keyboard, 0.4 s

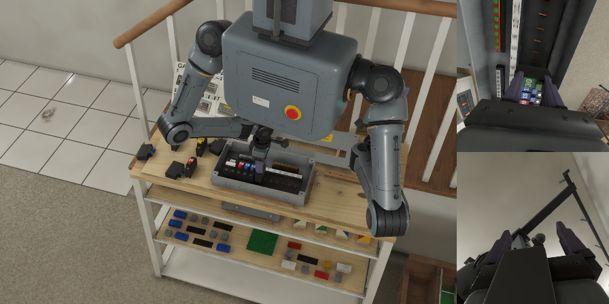R 473 989 1218, 18 -92 34, -18 30 93, 94. L 87 1513 1377, 0 100 0, -32 0 -95, 39. Base. Camera 1625, -2 72 69, 100 3 0

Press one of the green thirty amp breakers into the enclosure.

L> a1 f2 x39
